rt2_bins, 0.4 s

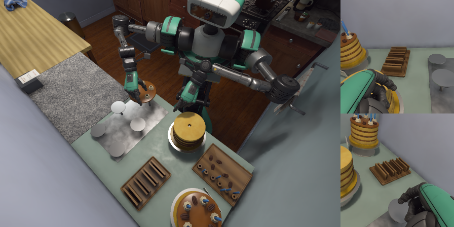R 400 -250 225, -2 35 -94, 100 9 1, 56, tips 15 -1 124, 15 95 126, 6 44 74, -10 40 66, -21 39 60. L 388 -71 229, 4 -44 -90, -100 -6 -1, 55, tips 15 1 124, 15 -95 126, 6 -44 74, -10 -40 66, -22 -39 59. Base. Camera 824 11 887, -48 -13 -87, -28 96 1

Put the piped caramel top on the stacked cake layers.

0 97 65 113 139 129 135 105 128 128 128 128 128 128 128 128 128 128 128 128 128 128 128 93 61 113 139 130 134 106 128 128 128 128 128 128 128 128 128 128 128 128 128 128 128 128 128 128
